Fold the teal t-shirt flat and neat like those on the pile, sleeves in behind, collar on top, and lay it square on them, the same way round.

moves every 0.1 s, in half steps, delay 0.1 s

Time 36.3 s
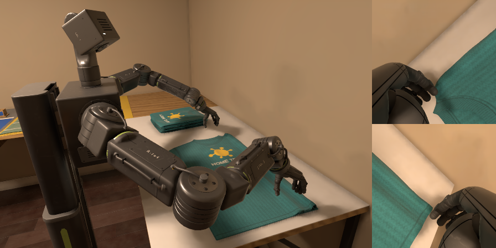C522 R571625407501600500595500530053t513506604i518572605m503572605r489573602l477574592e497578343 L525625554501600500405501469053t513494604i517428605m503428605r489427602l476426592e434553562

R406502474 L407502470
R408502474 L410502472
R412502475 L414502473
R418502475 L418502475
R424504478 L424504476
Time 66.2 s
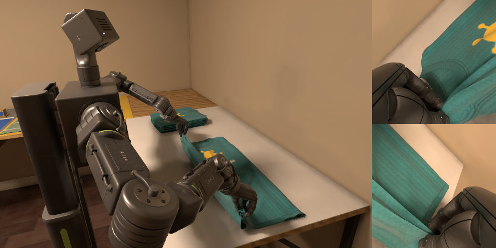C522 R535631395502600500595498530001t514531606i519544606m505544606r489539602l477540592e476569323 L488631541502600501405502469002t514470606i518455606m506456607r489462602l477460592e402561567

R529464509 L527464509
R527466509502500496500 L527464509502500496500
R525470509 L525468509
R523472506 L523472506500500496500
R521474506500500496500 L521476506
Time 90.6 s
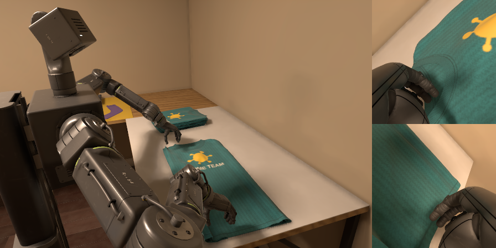C522 R514637390500600500594500534047t513510605i517569605m503569605r489570602l476572592e484572309 L474637534500600499406499467047t512491605i518431605m504430605r489430603l477429592e388555540

hold
hold
R498500498
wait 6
R496506500t500505500i500495500m500495500r500495500l500495500 L498504498
R494514499 L498512500502500500500
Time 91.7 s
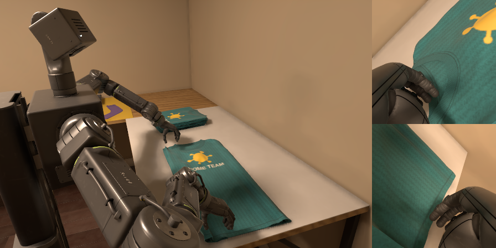C522 R513637387500600500596500528047t513510605i517569605m503569605r489570602l476572592e483571308 L472638537500600499404500473047t512491605i518431605m504430605r489430603l477429592e386555540

R492524499i500495500m500495500r500495500l500495500 L496520502e504518502
R490530499t500503500i500498500m500499500 L496526502e504522502
R490534499500502500500t501511498i500494499m500497499 L496530504e504522502
R488534499t500502500i500499500m500499500e502518504 L498530502e508522501
R490532497t500499500e503514506 L498526502e508520501
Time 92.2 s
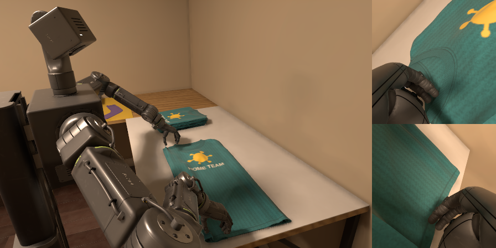C522 R512642387500600500596500528034t513517604i517563605m503564605r489564603l476566592e483573309 L472642537500600500404500473047t512491605i518431605m504430605r489430603l477429592e386558540

R492524497e502510504 L498522502502500500500e506518501
R494516499 L498514502e502512500
Le500506500
L498502500500500500500
hold
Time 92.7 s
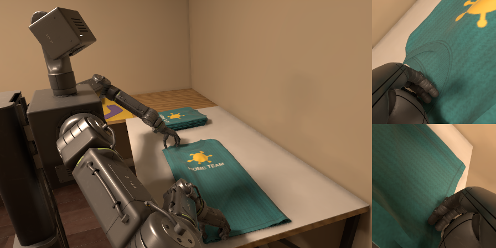C522 R511647387500600500596500527034t513516604i517563605m503563605r489564603l476566592e483575309 L472646538500600500404500473047t512491605i518431605m504430605r489430603l477429592e387561540

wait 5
L498500498
L498504498
hold
L498506500
Rm500501500 L498506500
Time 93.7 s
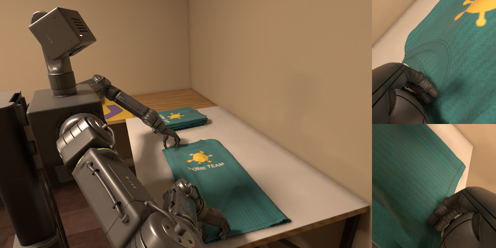C522 R511647387500600500596500527034t513516604i517563605m503563605r489564603l476566592e483575309 L472647538500600500404500473047t512491605i518431605m504430605r489430603l477429592e387561540

L498506500
hold
L498506500
hold
L498504500
Li500499500
hold
Rm501500500
Lm499500501
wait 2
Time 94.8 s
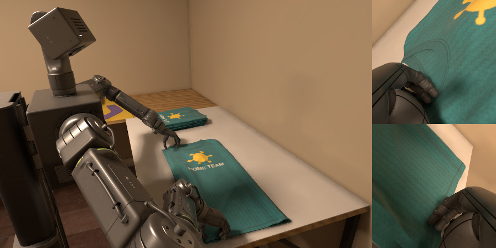C522 R511647387500600500596500527035t513516604i517563605m504564605r489564603l476566592e483576310 L472648538500600501404500473047t513491605i517431605m503431605r489430603l477429592e388562540

Rt500505500i500496500m499495500r500494500l501495500 Lt500495500i500505500m500505500r500505500l500506500
hold
R498502500i500496500r500494500l500495500 Li500505500m500505500r500505500l500505500
Rt500504500i500496500m500495500r500494500l500495500 Lt500496500i500505500m500505500r500505500l500505500
Rt500504500i500496500r500494500l500495500 Lt500496500i500505500m500505500r500506500l500506500
Ri500496500m500495500r500494500l500495500 Lt500496500i500505500m500505500r500506500
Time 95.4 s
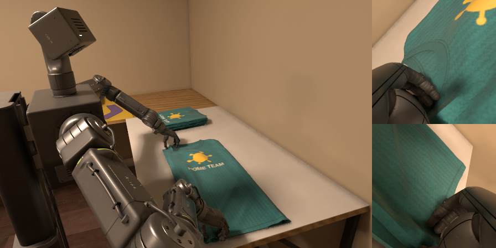C522 R511647387500600500596500527024t513521605i517558605m503558605r489556603l477558592e483576310 L472648538500600501404500473038t512487605i517437605m503437605r489437603l477437592e388562540

Rt500504500i500495500m500495500r500494500l500495500 Lt500495500i500505500m500505500r500506499l500505500
Rt499504500i500495500m500495500r500494500l500495500 Lt500495500i500505500m500504500r500506500l500505500
Rt499504500i500495500m500495500r500494499l500495500 Lt500495500i500505500m500505500r500506500l500505500
Rt500505500i500495500m500495500r500494499l500495500 Lt500494500i500505500m500504500r500505500l500505500
Rt500506500i500494500m500495500r500494500l500495500 Lt500494500i500505500m500505500r500506500l500505500
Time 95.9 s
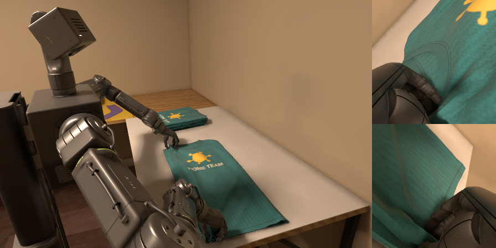C522 R511647387500600500596500527015t513525605i517553606m503552605r489547602l477551592e483576310 L472648538500600500404500473028t512483605i517443605m503443605r489445602l477444592e388562540

Rt500506500i500494500m500495500r500495500l500495500 Lt500494500i500505500m500505500r500506500l500505500
Rt500507500i500493500m500495500r500495500l500494500 Lt500493500i500505500m500505500r500506500l500505500
Rt500508499i500492499m500494500r500496500l500494500 Lt500493500i500506500m500505500r500506500l500505500
Rt500508499i500491498m500494499l501495500 Lt500493500i500506500m500505500r500506500l500505500
Rt500504498i500490497m500493499 L498506500t500493499i500506499m500505500r500506500l500505500
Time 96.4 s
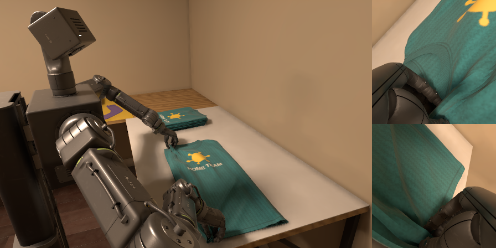C522 R511647387500600500596500527005t512529606i518547607m503546606r489539602l476542592e483576310 L472647538500600500404500473012t512475605i517450606m503450605r489455603l476453592e388562540

R500502500i500496499m500493499 Lt500492499i500507499m500505500r501506499l501505500
Rt501513497i499495499m501498499 Lt500493500m500505500l501505500
Rt502525492i498490496m501496497 Li500505500m500505500
Rt504535484i498484492m501494495 Lt501499499i500506499m500506500
Rt505538480i498482491m501490494 Li500507498m500507499r500501500l500501500
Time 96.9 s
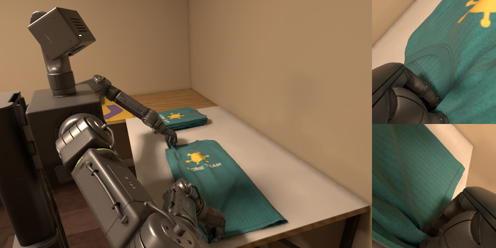C522 R511647387500600500596500527001t512529606i517543606m503543606r489538602l477540592e483576310 L472647538500600500404500473003t512471606i518455606m503456606r490461602l477459592e388561540

Rt506537481i499482491 Lt501487496i500505498m501503498
Lt502474491i499510496m501504497
Lt504463484i498515493m501506495
Lt505463482i498517492m501509495
hold
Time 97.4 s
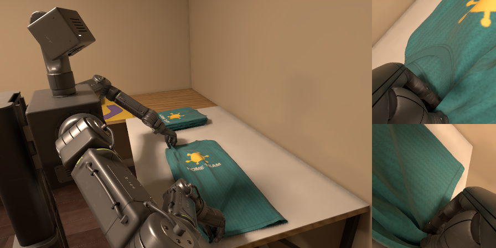C522 R511647387500600500596500527000t512532606i518544606m506545606r489539603l477540592e483576310 L472647538500600500404500473001t513470605i518456606m503457606r490461602l477460592e388562540

Li498518491
hold
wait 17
L500504500
R504494500 L502498502e496504500
R510486499 L508488505e496504500
